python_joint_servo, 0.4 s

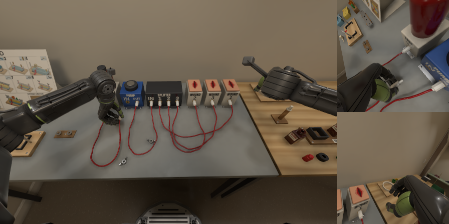R joints 86 67 -89 120 27 -89 111, 536 -365 220, 45 -9 -89, 56 -74 36, 25, tips 15 27 125, 21 67 125, 4 66 125, -12 67 122, -28 69 109. L joints 67 44 -73 96 64 -98 139, 502 227 63, 6 -44 -90, -1 -90 44, 9, tips 15 -37 124, 21 -61 126, 4 -61 125, -13 -55 122, -28 -55 109. Torso joints 462. Base. Head 0 50. Camera 100 -1 576, 64 0 -77, 0 -100 0
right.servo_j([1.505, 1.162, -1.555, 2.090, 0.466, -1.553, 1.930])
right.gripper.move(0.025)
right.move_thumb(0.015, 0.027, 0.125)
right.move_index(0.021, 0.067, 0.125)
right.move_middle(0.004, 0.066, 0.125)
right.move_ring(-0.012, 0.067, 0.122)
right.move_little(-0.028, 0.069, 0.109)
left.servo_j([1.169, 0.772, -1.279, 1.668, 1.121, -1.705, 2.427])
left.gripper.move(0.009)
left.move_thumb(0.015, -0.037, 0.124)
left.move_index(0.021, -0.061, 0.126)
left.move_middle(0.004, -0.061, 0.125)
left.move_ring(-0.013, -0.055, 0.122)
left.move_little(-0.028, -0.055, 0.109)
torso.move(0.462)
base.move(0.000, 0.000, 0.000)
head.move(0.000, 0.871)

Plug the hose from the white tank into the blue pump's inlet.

right.move_index(0.021, 0.066, 0.125)
right.move_ring(-0.012, 0.068, 0.121)
right.move_little(-0.027, 0.069, 0.109)
left.servo_j([1.186, 0.672, -1.287, 1.472, 1.069, -1.631, 2.283])
left.gripper.move(0.000)
left.move_thumb(0.018, -0.061, 0.113)
left.move_index(0.020, -0.043, 0.120)
left.move_middle(0.004, -0.053, 0.123)
left.move_ring(-0.013, -0.053, 0.122)
